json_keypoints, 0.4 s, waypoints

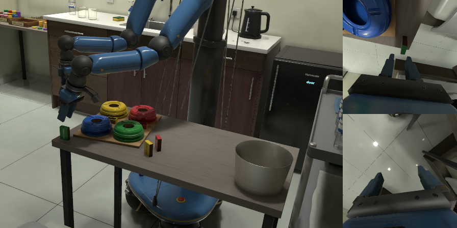R 540 -214 67, 0 0 -100, 0 100 0, 94. L 670 135 96, 21 -30 -93, 83 56 0, 32. Base. Camera 1059 1382 653, -53 -75 -38, -83 55 7
{"right": {"points": [539.6, -214.1, 186.9, 539.6, -271.1, 66.9, 539.5, -157.1, 66.9]}, "left": {"points": [644.2, 171.7, 207.1, 691.0, 149.9, 95.7, 648.1, 120.8, 95.5]}, "base": [0.0, 0.0, 0.000]}

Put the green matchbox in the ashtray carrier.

{"right": {"points": [539.3, -214.4, 187.2, 539.3, -271.4, 67.2, 539.3, -157.4, 67.1]}, "left": {"points": [648.2, 183.1, 198.1, 697.6, 158.5, 88.5, 655.7, 128.2, 88.6]}}
